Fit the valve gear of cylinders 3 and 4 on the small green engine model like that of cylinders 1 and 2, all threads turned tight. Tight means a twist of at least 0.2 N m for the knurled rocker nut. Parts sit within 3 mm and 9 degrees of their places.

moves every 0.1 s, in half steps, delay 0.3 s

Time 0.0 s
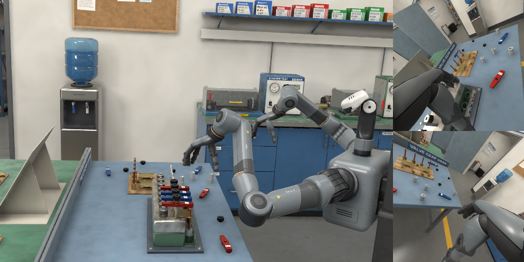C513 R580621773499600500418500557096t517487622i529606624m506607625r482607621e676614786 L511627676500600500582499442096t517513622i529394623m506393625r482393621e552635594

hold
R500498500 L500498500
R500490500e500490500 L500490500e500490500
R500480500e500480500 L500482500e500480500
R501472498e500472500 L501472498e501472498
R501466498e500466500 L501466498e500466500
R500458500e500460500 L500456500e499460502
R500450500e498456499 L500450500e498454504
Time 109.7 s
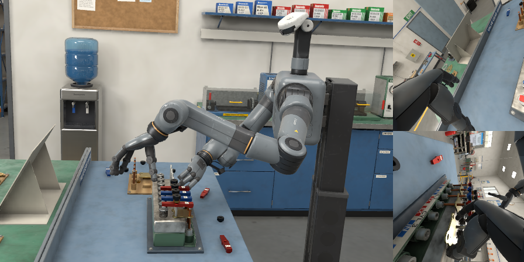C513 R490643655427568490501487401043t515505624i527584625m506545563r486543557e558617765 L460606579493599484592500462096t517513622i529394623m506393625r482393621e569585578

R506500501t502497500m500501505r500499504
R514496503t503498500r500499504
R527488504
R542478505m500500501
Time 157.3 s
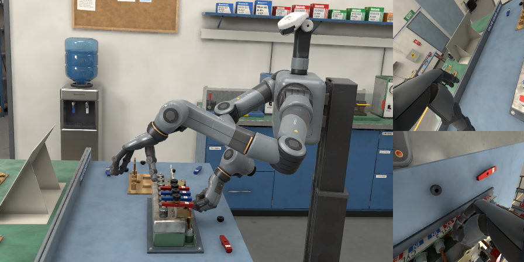C513 R507655649427554541503563423000t517538623i524555625m506553624r487540565e534587732 L460606579493599484592500462096t517513622i529394623m506393625r482393621e569585578

R517486488m500498500r500500497
R519484489i500496499m500497499
R519482489r500501498
R519484489r500501498
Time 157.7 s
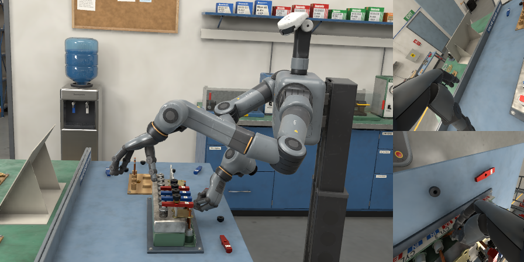C513 R508654648427554541503563423000t517539623i524555624m506554624r487540561e534587731 L460606579493599484592500462096t517513622i529394623m506393625r482393621e569585578

R519484489
R519484489
R517484488
R516480490
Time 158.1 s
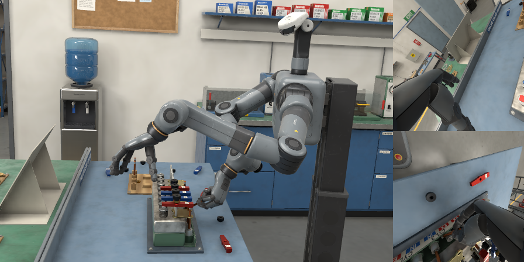C513 R512650645427554541503563422000t517539623i524555625m506553624r487541559e535587729 L460606579493599484592500462096t517513622i529394623m506393625r482393621e569585578

R513472491
R507458495e490476493
R501440498e479448494
R495432502501500498500e471428499
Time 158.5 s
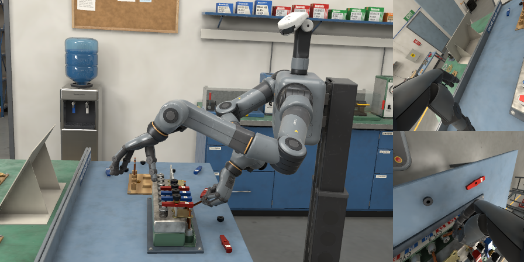C513 R516647643427554541503563422000t517539623i524555625m506553624r487541558e535586727 L460606579493599484592500462096t517513622i529394623m506393625r482393621e569585578

R488436505500500496500e471420504
R485448508495496488500e471428521
R482462509489490477500e472444538
R481474511488488470500e478470549
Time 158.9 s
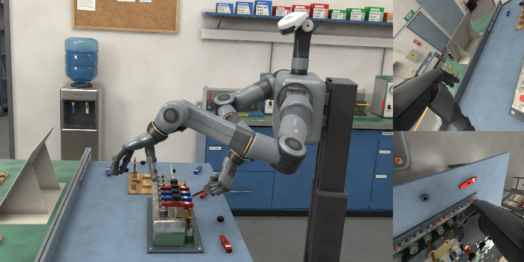C513 R516635642427554541504563423000t517539623i524555625m506553624r487541558e531576726 L460606579493599484592500462096t517513622i529394623m506393625r482393621e569585578

R479476512487488469500
R477478511487488469500t500506498i500495498m500498498r500501499
R474482512488488467500i500496499m500498499
R473482513488488467500i500496498r500501499
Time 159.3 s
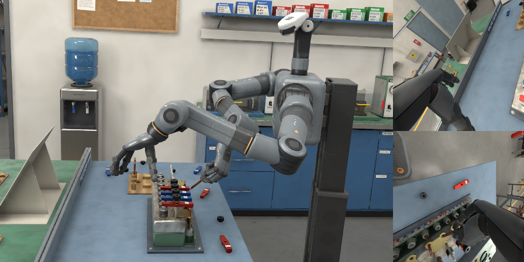C513 R513627644434567533518557420000t517539623i524555625m506553624r487541558e526564733 L460606579493599485592500462096t517513622i529394623m506393625r482393621e569585578

R473484513487488469500t501507498i500495498m500497499
R471484512487488469500t501508498
R471484512487486469500m500497498
R471484512487486469500
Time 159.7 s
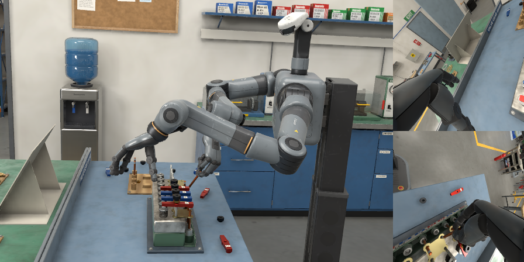C513 R509623646450584520538542417000t517540623i524555625m506553624r486542557e524566744 L460606579493599484592500462096t517513622i529394623m506393625r482393621e569585578

R473484513488488467500
R473486513488488467500
R472486511487488469500
R476500508490490475500
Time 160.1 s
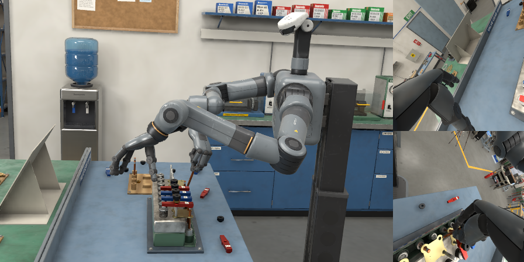C513 R503620648470595506554522419000t517540623i524555624m506552623r486542557e524569749 L460606579493599484592500462096t517513622i529394623m506393625r482393621e569585578

R482522504
R488530501t501506498i500496499m500498499
R491522500t501504499
R496510500500500500500m500499500
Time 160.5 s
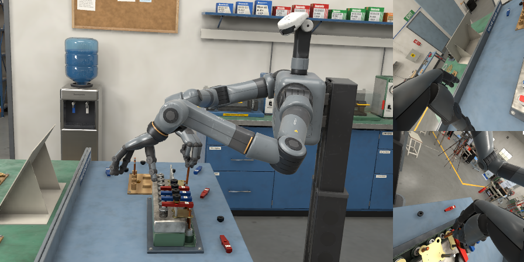C513 R498618650492600495563501422000t517540623i524555624m506552623r486542557e525572747 L460606579493599484592500462096t517513622i529394623m506393625r482393621e569585578

R499504502r500500501
R500502500t501505498m500498499
hold
hold
